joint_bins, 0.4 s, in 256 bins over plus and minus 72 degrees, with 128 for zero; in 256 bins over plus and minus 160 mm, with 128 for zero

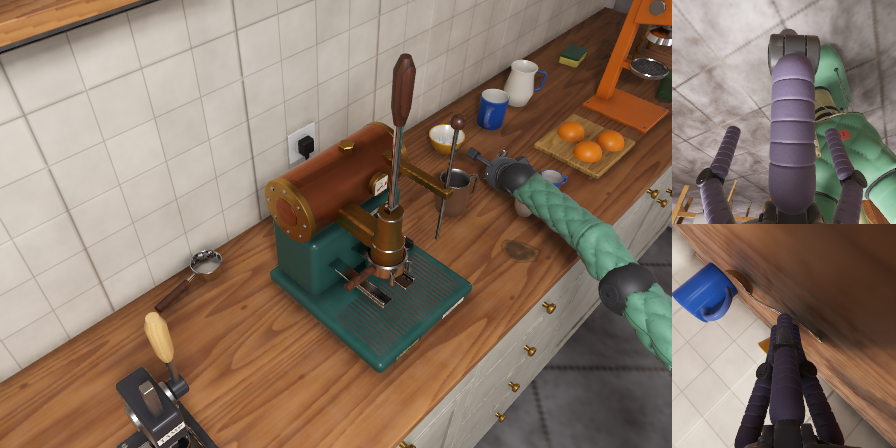R joints 67 52 7 20 -43 32 133, 291 -1056 19, 2 -84 -55, -1 55 -84, 2. L joints -25 45 -9 84 -19 69 33, 571 -15 55, 0 0 -100, 0 -100 0, 102. Torso joints 96. Camera 690 138 995, 1 -71 -71, -100 -2 0

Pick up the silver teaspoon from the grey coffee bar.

128 126 129 129 128 130 129 1 128 128 128 128 128 128 128 255 128
